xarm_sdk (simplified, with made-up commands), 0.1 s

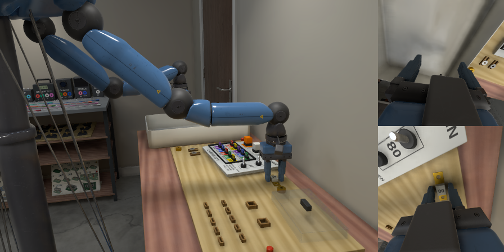R 531 -574 26, -1 0 -100, 77 -63 0, 36. L 616 20 133, 0 0 -100, -34 -94 0, 94. Base. Camera -293 -1116 497, 62 74 -28, 76 -65 -4
right.set_servo_cartesian([530.6, -574.0, 26.3, -179.7, 0.2, 50.7])
right.set_gripper_position(323)
left.set_servo_cartesian([615.6, 20.1, 133.3, -179.8, 0.0, -19.7])
left.set_gripper_position(850)
base.move(0.0, 0.0, 0.0)

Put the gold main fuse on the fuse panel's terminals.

right.set_servo_cartesian([530.6, -573.3, 25.8, -179.7, 0.2, 50.7])
right.set_gripper_position(0)
base.move(0.1, -0.1, 0.0)
